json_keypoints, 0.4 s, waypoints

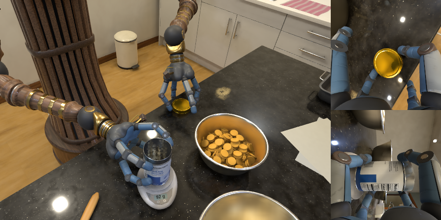R 965 -160 107, 98 22 -2, 17 -70 69, 103, tips 0 -63 178, 60 -7 177, -6 60 177, -58 12 177. L 769 148 18, 47 -19 -86, -39 -92 0, 82, tips 0 56 178, 116 0 177, 0 -46 179, -116 0 177. Camera 1252 -421 672, -53 51 -68, 67 74 4
{"right": {"points": [848.1, -186.6, 109.4, 954.6, -117.0, 64.6, 975.7, -203.2, 149.9], "thumb": [0.0, -62.6, 177.6], "index": [59.7, -6.8, 177.3], "middle": [-5.8, 60.1, 177.5], "ring": [-58.2, 11.6, 177.3]}, "left": {"points": [713.4, 171.2, 121.6, 749.4, 101.0, 17.8, 789.3, 195.0, 18.2], "thumb": [0.0, 55.9, 178.2], "index": [116.3, 0.0, 176.7], "middle": [0.4, -45.8, 178.6], "ring": [-115.9, 0.0, 177.3]}}

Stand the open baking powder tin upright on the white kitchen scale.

{"right": {"points": [844.8, -187.5, 122.2, 947.9, -104.1, 61.2, 975.8, -218.1, 178.6], "thumb": [0.0, -80.9, 178.5], "index": [80.8, -0.3, 178.6], "middle": [-0.3, 82.0, 178.6], "ring": [-80.9, 0.8, 178.4]}, "left": {"points": [711.6, 171.5, 143.4, 740.4, 84.8, 39.6, 794.3, 211.3, 39.9], "thumb": [0.0, 69.3, 178.4], "index": [141.9, 0.0, 161.1], "middle": [-0.3, -65.9, 178.8], "ring": [-142.4, 0.0, 160.3]}}
